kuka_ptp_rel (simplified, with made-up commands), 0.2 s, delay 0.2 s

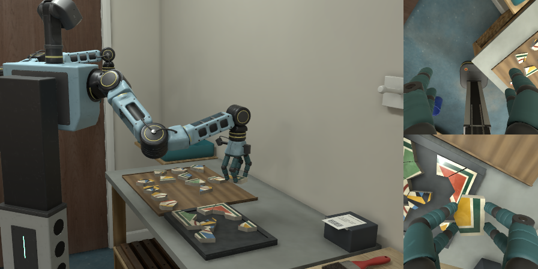R joints -36 42 69 91 -128 107 154, 161 -668 153, 1 1 -100, 94 -34 1, 37, tips 19 -26 130, 19 27 131, -19 28 131, -19 -27 131. L joints 100 20 -87 79 -82 97 -30, 511 54 327, 0 0 -100, 0 -100 0, 112, tips 19 66 131, 19 -66 131, -19 -66 131, -19 66 131. Torso joints 831. Base. Camera -1296 -1051 636, 92 33 -22, 34 -94 2

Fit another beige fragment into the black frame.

R: PTP_REL {A1 -3.01, A2 4.08, A3 6.29, A4 -12.44, A5 -1.71, A6 -2.41, A7 -3.00}
R: GRIP(21.9)
